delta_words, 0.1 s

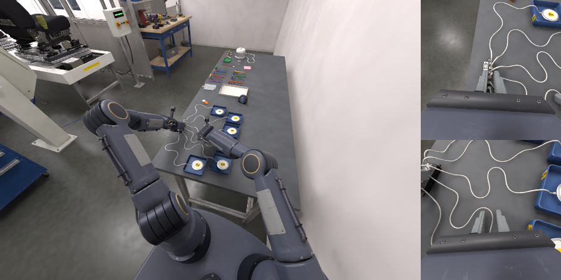R -27 684 602, -8 82 57, 99 0 13, 24. L -197 663 687, 20 74 64, 96 0 -29, 13. Camera 699, 0 76 65, 100 0 0

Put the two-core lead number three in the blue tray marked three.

R right 0 open 1 L right 0 tipaway 0 close 13
